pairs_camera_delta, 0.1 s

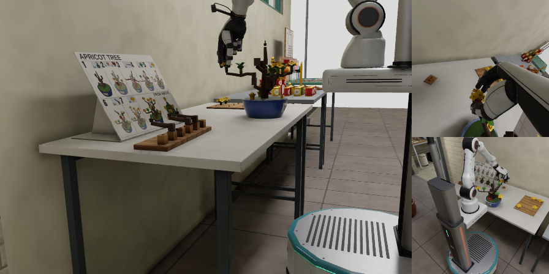R 90 -323 1529, -1 99 17, -22 -17 96, 44, tips 23 34 176, 34 99 178, 9 99 178, -14 61 80, -31 59 73. Base. Camera 945, -2 -98 -19

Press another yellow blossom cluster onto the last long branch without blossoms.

position x=+0 y=-2 z=+0 rotation rx=+0.0 ry=+0.1 rz=+0.0 grip=-19 thumb thumb_x=+0 thumb_y=+7 thumb_z=-1 index index_x=-1 index_y=-4 index_z=-1 middle middle_x=+0 middle_y=-3 middle_z=-1 ring ring_x=+0 ring_y=+0 ring_z=-1 little little_x=+1 little_y=+0 little_z=+0 | base forward=+0 left=+0 turn_left=+0.0
